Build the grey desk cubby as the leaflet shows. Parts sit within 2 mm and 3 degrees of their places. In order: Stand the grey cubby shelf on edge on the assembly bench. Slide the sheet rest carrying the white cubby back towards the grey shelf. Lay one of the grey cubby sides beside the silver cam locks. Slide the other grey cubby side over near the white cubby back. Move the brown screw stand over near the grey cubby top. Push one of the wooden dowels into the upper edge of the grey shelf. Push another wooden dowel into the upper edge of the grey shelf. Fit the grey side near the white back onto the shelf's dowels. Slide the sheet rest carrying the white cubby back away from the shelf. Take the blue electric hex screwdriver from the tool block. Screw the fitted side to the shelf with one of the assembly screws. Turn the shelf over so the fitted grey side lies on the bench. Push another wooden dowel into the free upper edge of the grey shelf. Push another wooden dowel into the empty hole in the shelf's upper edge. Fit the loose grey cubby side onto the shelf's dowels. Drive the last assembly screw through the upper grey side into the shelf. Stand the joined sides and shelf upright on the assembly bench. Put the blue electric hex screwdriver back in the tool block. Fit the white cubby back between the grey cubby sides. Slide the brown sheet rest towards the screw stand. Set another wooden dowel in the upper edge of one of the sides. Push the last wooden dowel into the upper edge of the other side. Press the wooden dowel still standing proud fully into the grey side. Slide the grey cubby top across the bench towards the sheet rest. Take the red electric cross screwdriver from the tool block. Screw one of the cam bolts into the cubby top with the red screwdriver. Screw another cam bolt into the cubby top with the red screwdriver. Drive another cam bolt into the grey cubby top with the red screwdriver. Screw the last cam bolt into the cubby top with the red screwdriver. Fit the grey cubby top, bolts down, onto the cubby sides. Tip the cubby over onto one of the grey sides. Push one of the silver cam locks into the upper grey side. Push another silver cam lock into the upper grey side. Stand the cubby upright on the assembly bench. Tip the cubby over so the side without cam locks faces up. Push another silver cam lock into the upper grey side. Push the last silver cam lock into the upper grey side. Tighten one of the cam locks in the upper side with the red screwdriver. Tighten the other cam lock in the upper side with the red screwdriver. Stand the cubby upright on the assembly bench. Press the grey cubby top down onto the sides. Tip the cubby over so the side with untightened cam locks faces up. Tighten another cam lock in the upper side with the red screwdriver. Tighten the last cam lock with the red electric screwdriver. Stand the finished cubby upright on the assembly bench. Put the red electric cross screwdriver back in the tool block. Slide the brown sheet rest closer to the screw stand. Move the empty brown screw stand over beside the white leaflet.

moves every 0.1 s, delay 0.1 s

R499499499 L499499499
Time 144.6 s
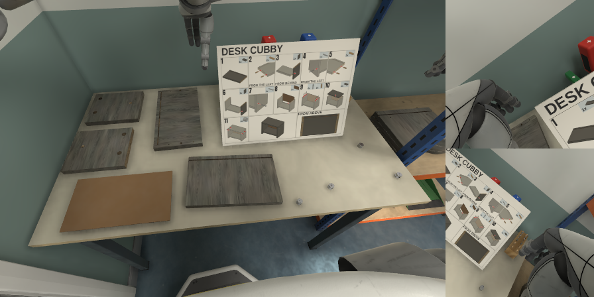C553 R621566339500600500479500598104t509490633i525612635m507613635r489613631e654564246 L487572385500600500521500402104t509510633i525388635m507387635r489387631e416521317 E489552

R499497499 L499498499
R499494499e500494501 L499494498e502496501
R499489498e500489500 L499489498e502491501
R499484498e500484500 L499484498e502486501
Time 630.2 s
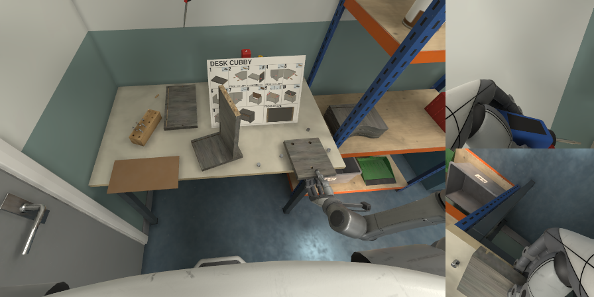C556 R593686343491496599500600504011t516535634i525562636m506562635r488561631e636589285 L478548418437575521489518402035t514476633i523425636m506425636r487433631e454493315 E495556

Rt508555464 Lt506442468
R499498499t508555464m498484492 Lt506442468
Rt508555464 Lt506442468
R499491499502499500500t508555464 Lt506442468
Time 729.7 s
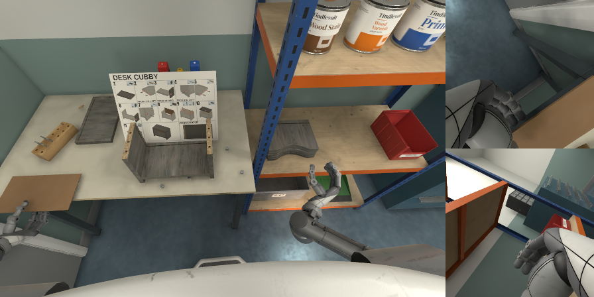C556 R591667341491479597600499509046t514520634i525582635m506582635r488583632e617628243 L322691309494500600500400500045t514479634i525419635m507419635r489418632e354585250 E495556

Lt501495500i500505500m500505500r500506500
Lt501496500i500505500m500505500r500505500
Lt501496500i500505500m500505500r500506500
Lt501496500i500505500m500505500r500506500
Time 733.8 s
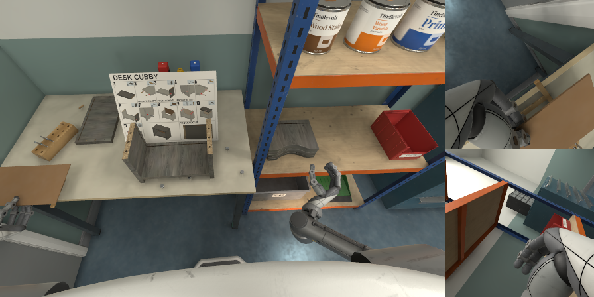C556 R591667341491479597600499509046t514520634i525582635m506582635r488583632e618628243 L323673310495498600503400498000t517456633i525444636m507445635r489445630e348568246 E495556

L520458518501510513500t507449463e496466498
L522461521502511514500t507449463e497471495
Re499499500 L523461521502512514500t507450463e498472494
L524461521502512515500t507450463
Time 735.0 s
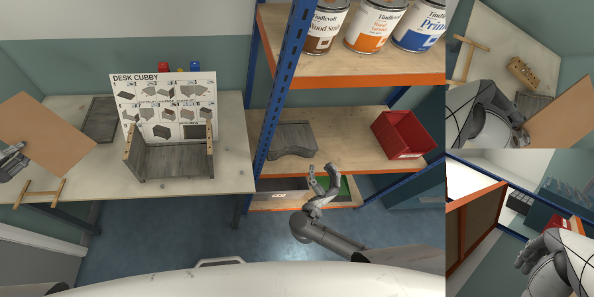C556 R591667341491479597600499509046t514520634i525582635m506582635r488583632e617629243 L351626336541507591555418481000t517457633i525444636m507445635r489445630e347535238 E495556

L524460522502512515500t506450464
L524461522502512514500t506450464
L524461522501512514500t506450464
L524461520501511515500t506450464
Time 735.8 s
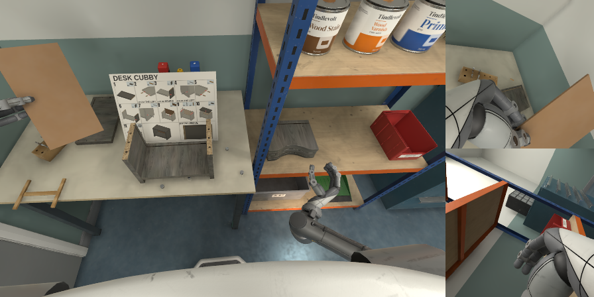C556 R591667341491479597600499509046t514520634i525582635m506582635r488583632e617629242 L369597353561528574574447459000t517457633i525444636m507445634r489445630e349525234 E495556

L517469512500509516500t506450464
L515471510500508516500t506450464
L515472509500508516500t506450464
L514472509500508517500t506450464
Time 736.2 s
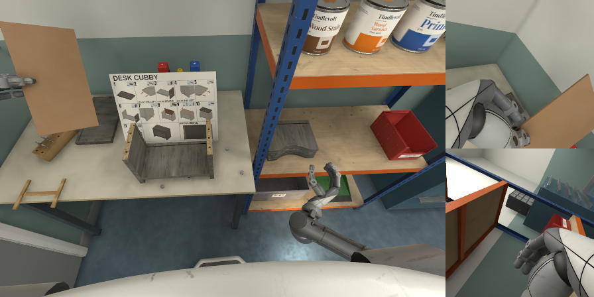C556 R591667341491479597600499509046t514520634i525582635m506582635r488583632e617629242 L376586358561543567579465450000t517457633i525444636m507445634r489445630e349523234 E495556

L515471510500508517500t506450464
L516473510500508516500t506450464
L519477509499509516500t505450464
L521483508499509516500t505450464
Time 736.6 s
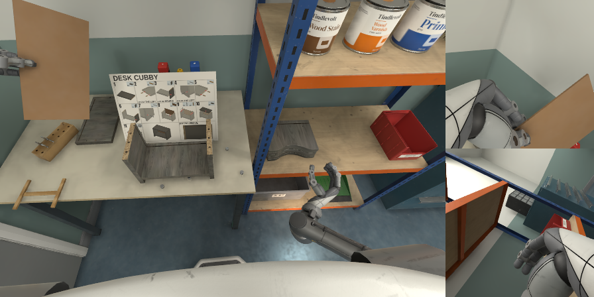C556 R591667341491479597600499509046t514520634i525582635m506582635r488583632e617629242 L381576362557558559579483441000t517457633i525444636m507445634r489445630e350521237 E495556

L525489508498510515500t505450465
L530496508498511515500t505450464m499516490
L534503507497511514500t505450464
L536508506496511514500t505450464r500506498
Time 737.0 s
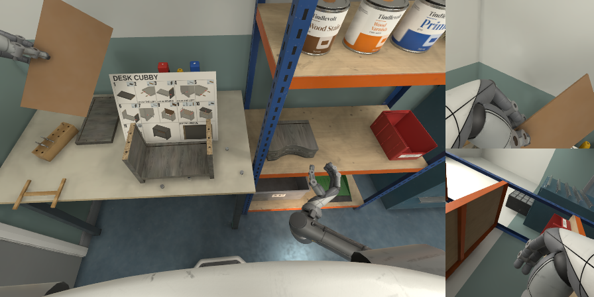C556 R591667341491479597600499509046t514520634i525582635m506582635r488583632e617629242 L391573366550571549571498430000t517457633i525444636m506445634r489446630e350522244 E495556

L538511506496512513500t505450464
L538512505496513513500t505450464e507503534
L538513505496512513500t505450464i492535477r501507497
L539512505496512513500t505450464
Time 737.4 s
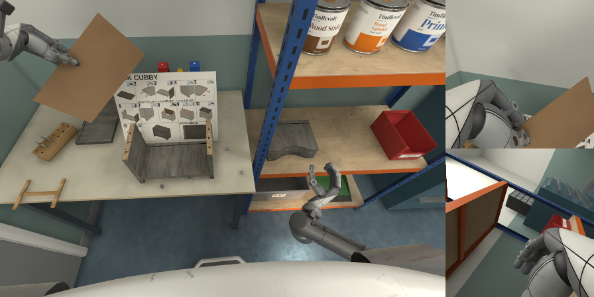C556 R591667341491479597600499509046t514520634i525582635m506582635r488583632e617629242 L406579368543583536558505419000t517456633i525444636m505445634r488446631e351524256 E495556

L540513505496512513500t505450464
L539513505496512513500t504450464
L539514505495512513500t504450465
L539513505495512514500t504450465
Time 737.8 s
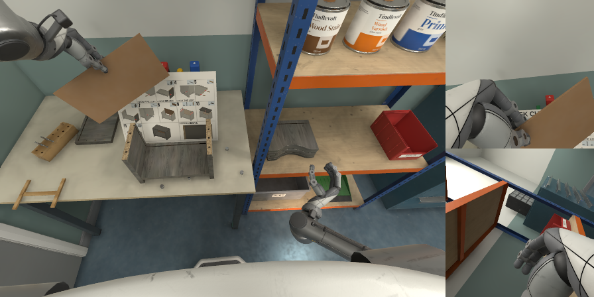C556 R591667341491479597600499509046t514520634i525582635m506582635r488583632e617629242 L421585370531592524542509410000t517457633i525444636m505445634r489446631e356525271 E495556

L539513505496512514500t504450465e523499541
L540514505496512513500t504450465
L540513505496513513500t504450465
L539514504496512513500t504450465
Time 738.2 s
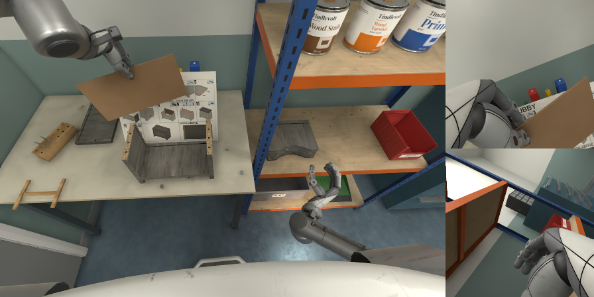C556 R590667341491479597600499509046t514520634i525582635m506582635r488583632e617629242 L437592373516598513523509403000t517457633i525444636m505445634r489446631e365526288 E495556

L537513504496512513500t504450465m500516491
L532515503496510511500t504450465
L525519502497508508500t504450465
L515521501499505505500t504450465
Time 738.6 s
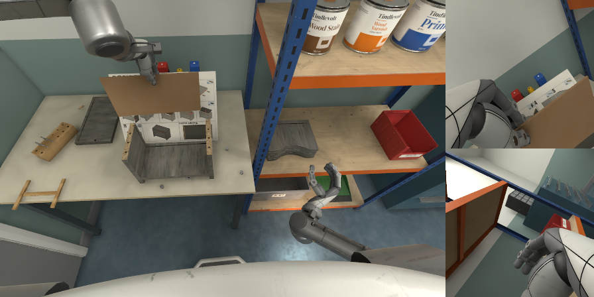C556 R590667341491479597600499509046t514520634i525582635m506582635r488583632e616629242 L450598375500600506507506400000t517457633i525444636m507445635r489446631e376527303 E495556

L506520499t503450465
L501514498t503450465
L499506498t503450465
Lt503450465
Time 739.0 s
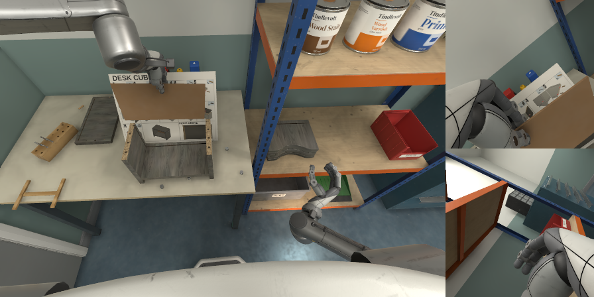C556 R590667341491479597600499509046t514520634i525582635m506582635r488583632e617629242 L453606375497600505503505400000t517457633i525444636m507445635r489446631e381531307 E495556

Lt503451465
L500499499t503451465
Lt503451466m498515491
Lt503451466
L499499498t503451466m498515491
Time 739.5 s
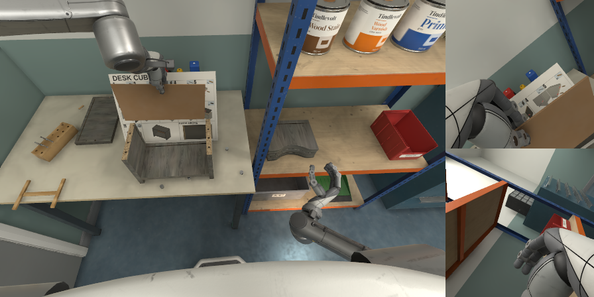C556 R590667341491479597600499509046t514520634i525582635m506582635r488583632e616629242 L453606375498600505503505400000t517457633i525444636m508445635r489446631e381531307 E495556

L498499498t503450465
Lt503450465
Lt503451466
L500499499t503451466r500508496
L500500499t503451466
L501505499501501499500t503451466
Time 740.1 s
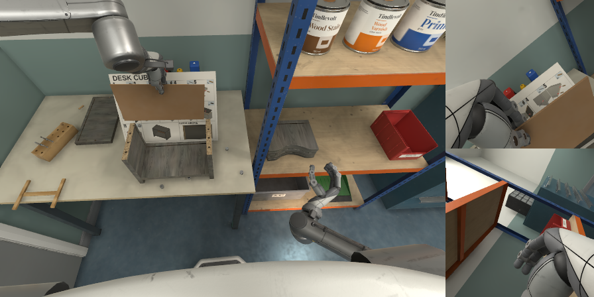C556 R590667341491479597600499509046t514520634i525582635m506582635r488583632e617629242 L453606375498600505503505400000t517457633i525444636m507445635r489446631e380531307 E495556

L501509499503503497500t503451466
L500510499503503496500t503451466
L500508498503503497500t503451466
L500504498t503451466
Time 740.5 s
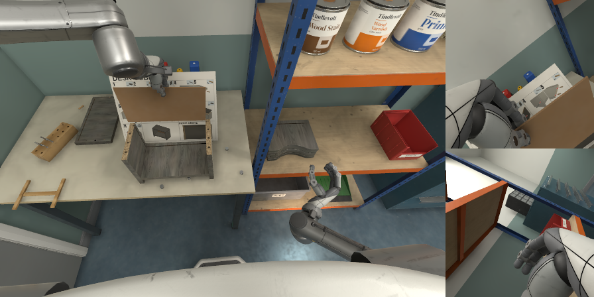C556 R590667341491479597600499509046t514520634i525582635m506582635r488583632e616629242 L453609375501600508501508400000t517457633i525444636m507445635r489446631e379534306 E495556

L500501498t502451466
L500499499500500499500t502451466
L500499499t502451466
Lt502451466
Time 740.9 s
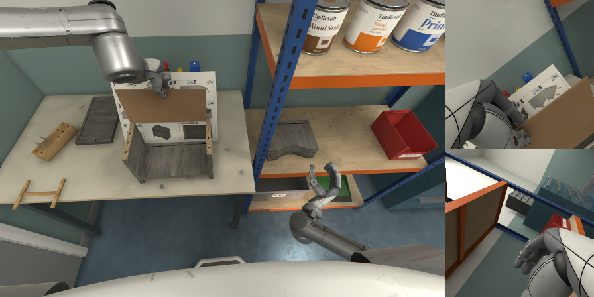C556 R590667341491479597600499509046t514520634i525582635m506582635r488583632e617629242 L453611375503600510499510400000t517457633i525444636m507445635r489446631e378535306 E495556

Lt502451466
L500500498t502451466
L500501498t502451466
L500502498t502451466
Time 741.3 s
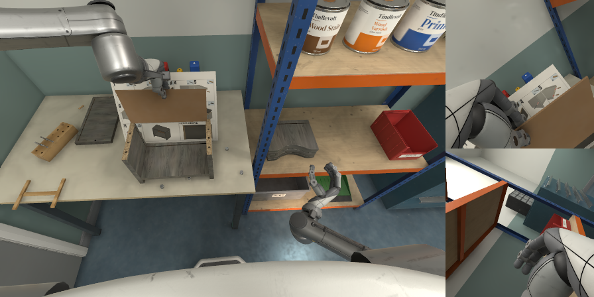C556 R590667341491479597600499509046t514520634i525582635m506582635r488583632e617629242 L453611375503599509499510400000t517457633i525444636m507445635r489446631e378535306 E495556

L500501498t502451466
L500501499t502451466
L500500499501499501500t502451466
Lt502451466
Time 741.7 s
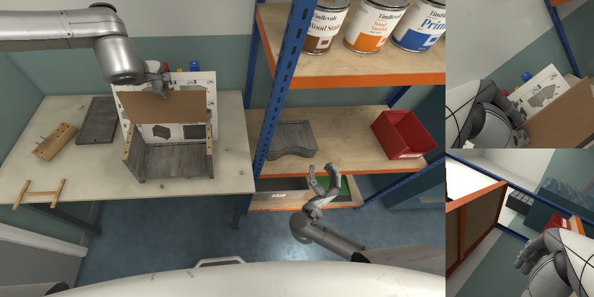C556 R590667341491479597600499509046t514520634i525582635m506582635r488583632e617629242 L453612375503599510499510400000t517457633i525444636m507445635r489446631e378536306 E495556

L500499498500500500500t502451466
Lt502451466
L499500499t502451466
L500500499t502451466
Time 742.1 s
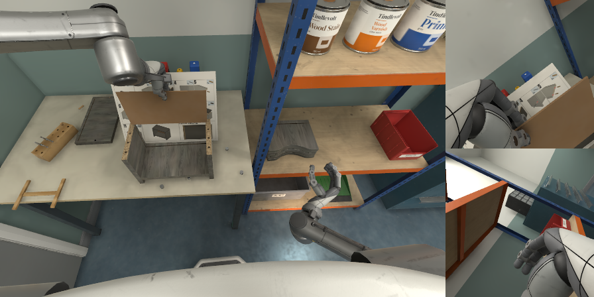C556 R590667341491479597600499509046t514520634i525582635m506582635r488583632e616629242 L453612375503599510500510400000t517457633i525444636m507445635r489446631e378536306 E495556

L501501499t502451466
L502502499t502451466
L501502499t501451466
L501501498t501451466
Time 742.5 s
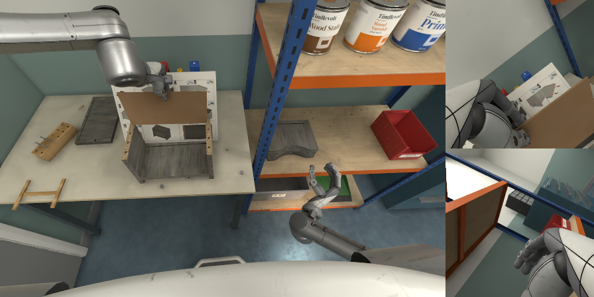C556 R590667341491479597600499509046t514520634i525582635m506582635r488583632e617629242 L454613375503599510500510400000t517457633i525444636m507445635r489446630e378536307 E495556

Lt501451466
Lt501451466
Lt501451466
Lt501451466
Lt501451466
Lt501451466i491535477
L500498499t501451466
Lt501451466
Lt501451466i491534477
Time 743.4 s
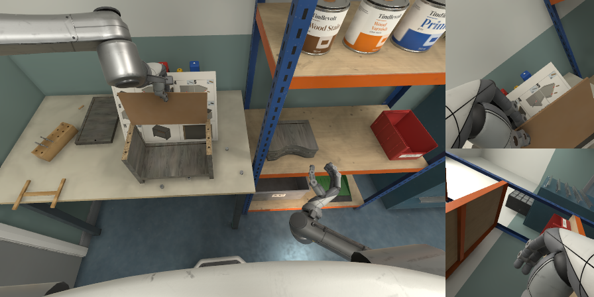C556 R590667341491479597600499509046t514520634i525582635m506582635r488583632e617629242 L454614375503599510500510400000t517457633i525444636m507445635r489446630e379537307 E495556

Lt501451466
Lt501451466
L500499498500500499500t501451467
Lt501451467
L500500499501500498500t501451467
Lt502451467
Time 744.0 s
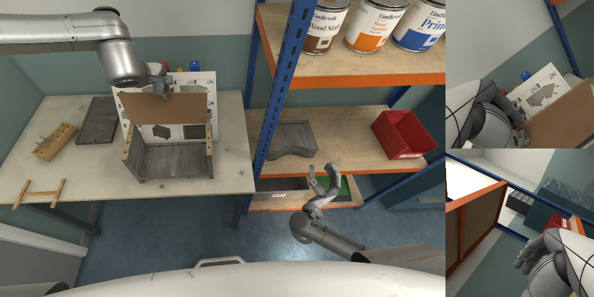C556 R590667341491479597600499509046t514520634i525582635m506582635r488583632e617629242 L454614375503599510500510400000t517457633i525444635m507445634r489446630e379537307 E495556

L500501498500500498500t502451467
L500500498500500498500t502451467
L500500499t502451467
Lt502451467m499514492
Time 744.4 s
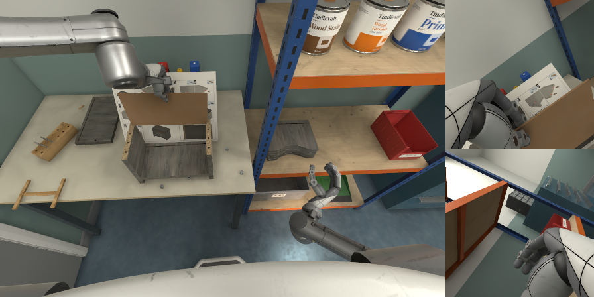C556 R590667341491479597600499509046t514520634i525582635m506582635r488583632e617629242 L454614375506599510500510401000t517457633i525444635m507445634r489446630e378538306 E495556

Lt502451466
Lt502451467
Lt502451466m501515491
L500500499t501451466
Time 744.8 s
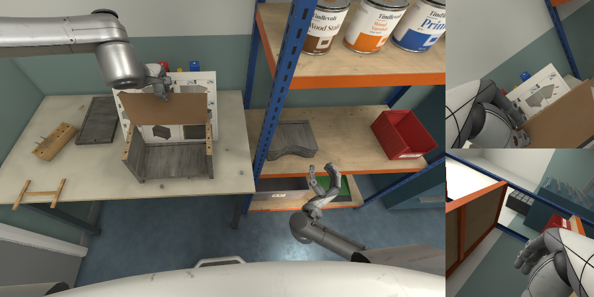C556 R590667341491479597600499509046t514520634i525582635m506582635r488583632e617629242 L454614375506599510500510401000t517457633i525444635m504445634r489446630e378538306 E495556

L500501499500500499500t501451466
L499501498t501451466m499514492
L498500498500500498500t501451466
L497501498t501451466
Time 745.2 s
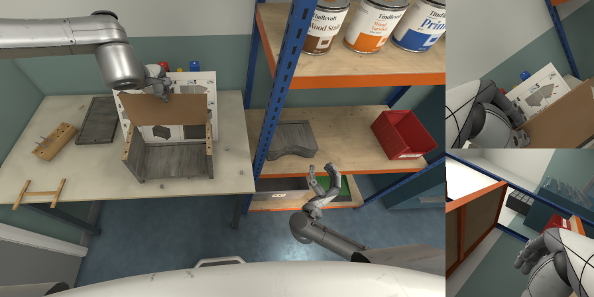C556 R590667341491479597600499509046t514520634i525582635m506582635r488583632e617629242 L454615375506599510500510401000t517457633i525444635m507445634r489446630e377538306 E495556

L497501499501500498500t501451466
Lt501451466
Lt501451466
Lt501451466
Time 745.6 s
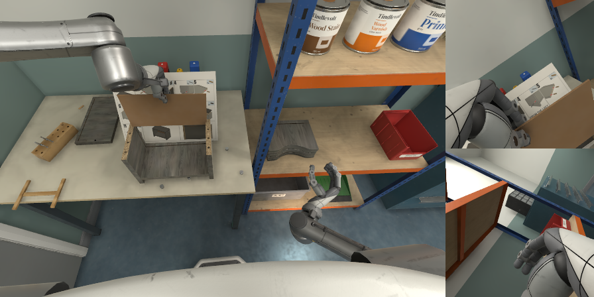C556 R590667341491479597600499509046t514520634i525582635m506582635r488583632e617629242 L453615375508599511500511401000t517457633i525444635m508445634r489446630e376539305 E495556

Lt502451466
L500499499t502451466
L501497498t502451466
L502496499500501500500t502451466
L502496499t502451466
L502496499t502451466
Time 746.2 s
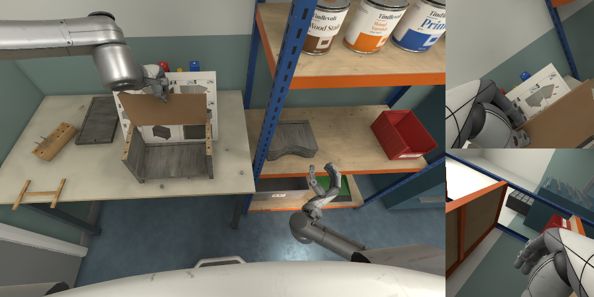C556 R590667341491479597600499509046t514520634i525582635m506582635r488583632e617629242 L453615375507599510499511401000t517457633i525444635m508445634r489446630e376538305 E495556

L502497498500500499500t502451466
Lt502451466
L501499499500500498500t502451466
Lt502451466
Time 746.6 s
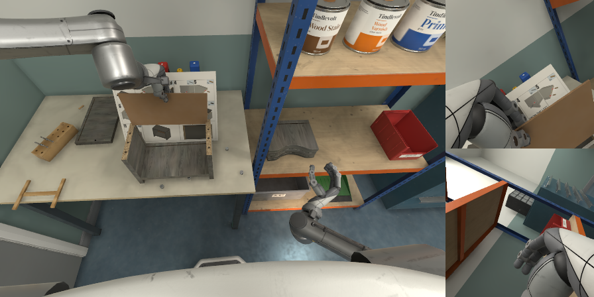C556 R590667341491479597600499509046t514520634i525582635m506582635r488583632e617629242 L454614375508599510499510401000t517457633i525444635m508445634r489446630e377538305 E495556

Lt502451466
Lt502451466
Lt502451466
Lt502451466
Lt502451466
Lt502451466
L499499498t502451466
L499499498500500498500t502451466
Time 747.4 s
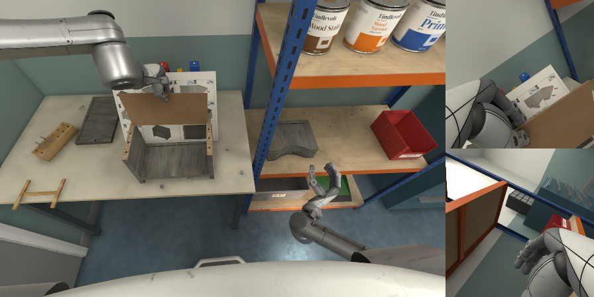C556 R590667341491479597600499509046t514520634i525582635m506582635r488583632e617629242 L454614375509599510499510401000t517457633i525444635m508445634r489446630e376538305 E495556

L499500499t502451466
L499500499t502451466
Lt502451466
L500500498501500499500t502451466
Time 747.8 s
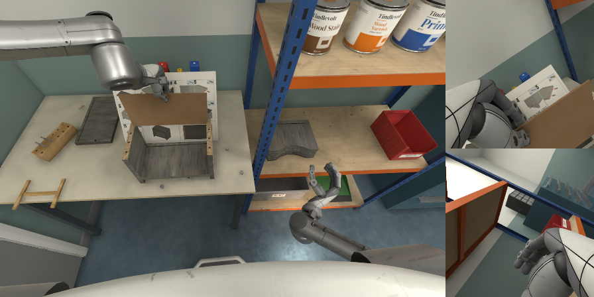C556 R590667341491479597600499509046t514520634i525582635m506582635r488583632e617629242 L454615375510599510500510401000t517457633i525444635m508445634r489446630e376539304 E495556

L499500498t502451466
L498500498500500498500t502451466
L498500499t502451466
Lt502451466
